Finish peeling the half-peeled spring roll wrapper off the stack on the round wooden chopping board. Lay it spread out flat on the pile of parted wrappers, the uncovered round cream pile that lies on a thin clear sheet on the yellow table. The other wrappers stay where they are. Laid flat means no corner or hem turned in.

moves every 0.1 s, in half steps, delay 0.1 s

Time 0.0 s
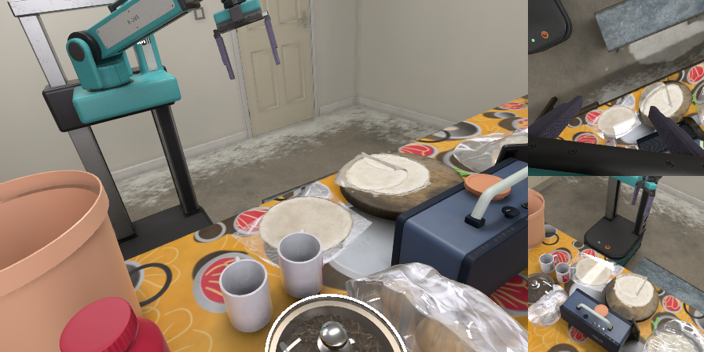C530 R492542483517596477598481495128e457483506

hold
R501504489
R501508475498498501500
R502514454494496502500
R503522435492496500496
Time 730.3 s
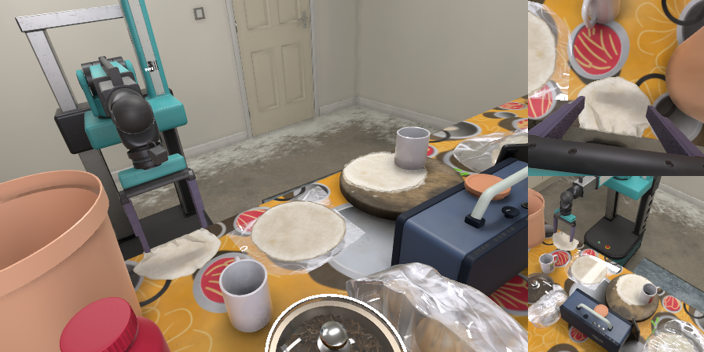C530 R441606382509598483413499451118e423537416

hold
hold
R483504499499498498488
R466508497497498497460
R449514496495496497460
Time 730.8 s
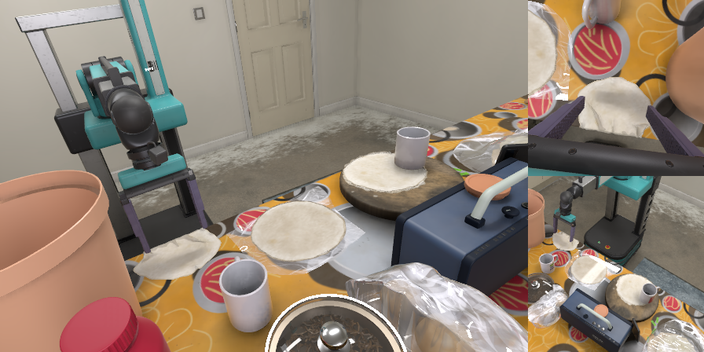C530 R440606382509598483413500450118e422538416

R443516495495494497460
R445520495495494497500
R455522496497496497500
R476528496
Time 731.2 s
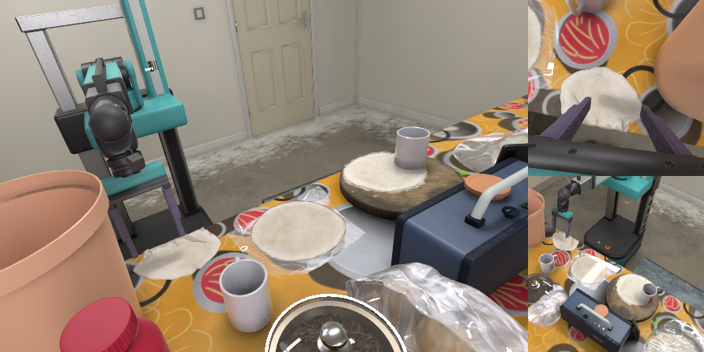C530 R429609381513597480415500447084e410541418

R491534498
R500536500
R500530500
R500518500
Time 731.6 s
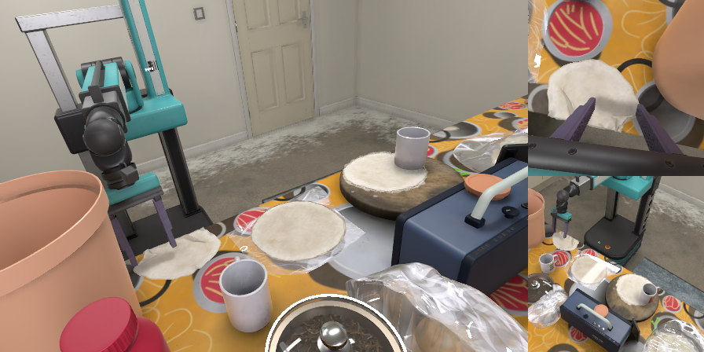C530 R426615381514597480416501446078e407546418

hold
R500500500500500500496
hold
R500500500
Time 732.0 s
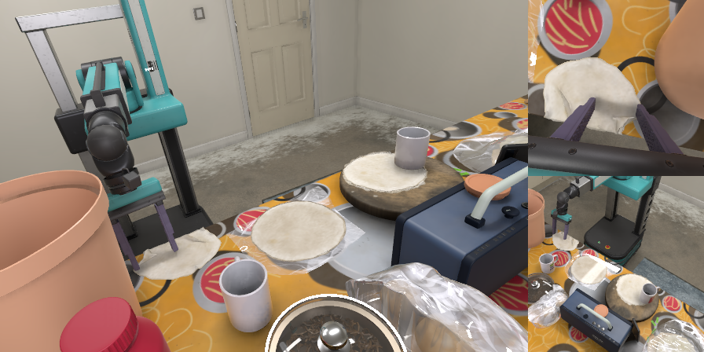C530 R426618381514597480416501447078e407548418

hold
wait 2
R500504500
R500508500
R500512500
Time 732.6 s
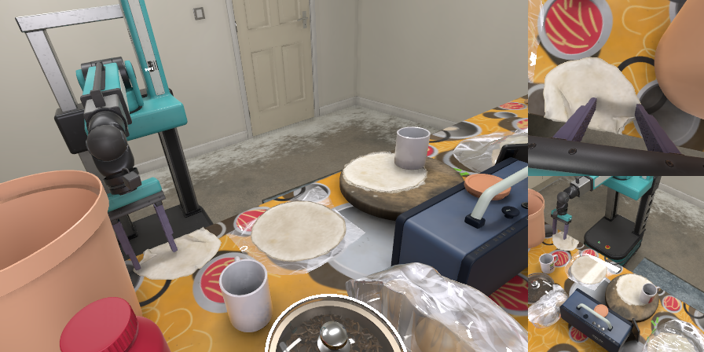C530 R426618381514597480416501447074e407549418

R500514500
R500518500
R500520500
R500522500
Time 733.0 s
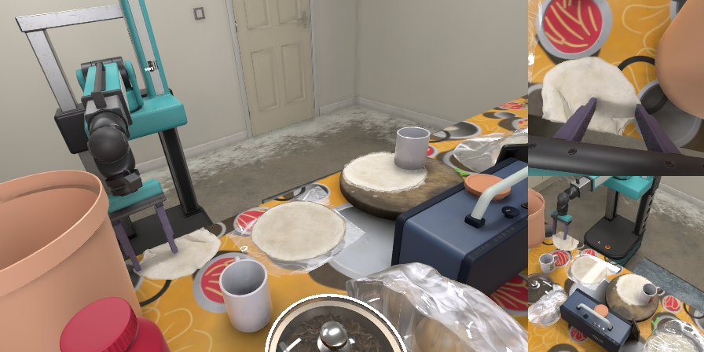C530 R426619381514597479415500447074e407550418

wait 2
R500524500
hold
R500526500501500502505
hold
R498526499502502501511
